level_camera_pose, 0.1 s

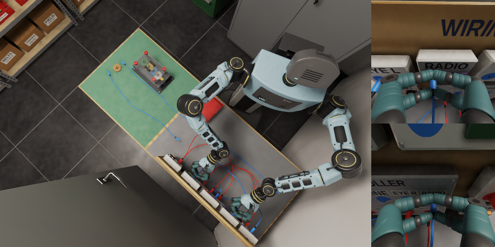R 52 1216 -110, -59 48 -64, -74 0 68, 0, tips 19 -5 106, 19 4 107, -19 9 109, -19 -9 109. L 232 1094 -277, -60 48 -64, -73 0 68, 0, tips 19 4 107, 19 -4 107, -19 -9 109, -19 9 109. Base. Camera 2213, 0 99 15, 100 0 0
R513804222441548436426500568000t500500500i500500500m500500500r500500500 L558773181440548436427500568000t500500500i500500500m500500500r500500500 B500500500

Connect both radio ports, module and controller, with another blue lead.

R512805221440548436427500568000t500504495i500491489m500487486r500513486 L557774180440548436427500568000t500495494i500510489m500513485r500486485
